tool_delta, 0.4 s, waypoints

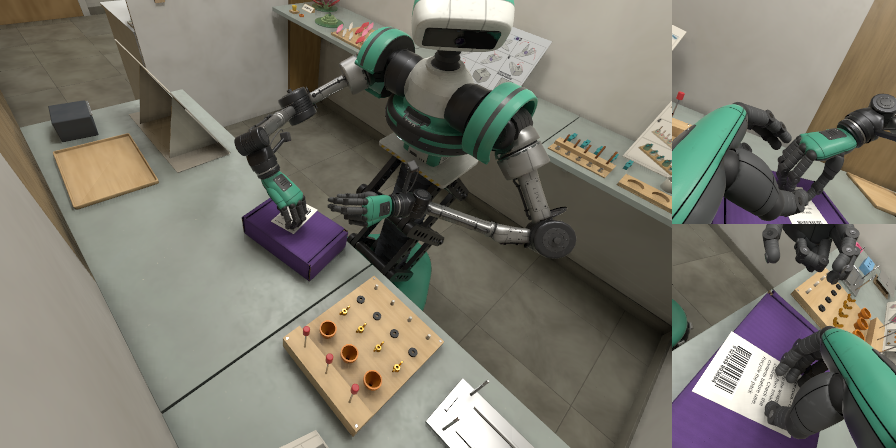R -53 671 642, 0 100 0, 83 0 -56, 30, tips 15 24 124, 21 70 125, 4 69 125, -12 70 122, -27 72 109. L 67 593 636, -94 21 28, 35 42 84, 54, tips 15 -12 124, 23 -81 126, 7 -81 126, -10 -41 66, -22 -39 60. Base. Camera 1574, 8 73 68, 99 -11 0

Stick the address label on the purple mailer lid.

R492500500500500504501t499499501i500501500m500500500r500501500l500500500 L500500500500500500501t500501500i501500500m500500500r500500499l500500500 B500500500
